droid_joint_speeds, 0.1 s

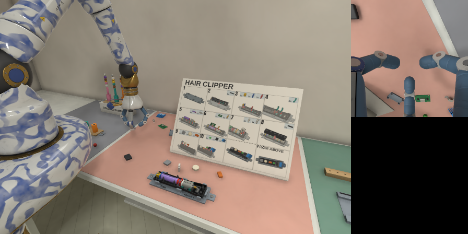R joints -5 44 -8 116 4 26 -32, 440 -27 57, -10 -6 -99, 89 44 -11, 34, tips 0 -25 133, 22 13 133, -22 13 133. Torso joints 579. Base. Camera -147 -519 467, 81 40 -44, 44 -90 -2

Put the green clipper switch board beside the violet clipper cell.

[0.08, 0.08, -0.07, -0.27, 0.26, 0.20, 0.34, 0.79, 0.000, 0.028, 0.004, -0.022, -0.019, -0.006, 0.024, -0.024, -0.002, 0.000, 0.000, 0.000, 0.00]
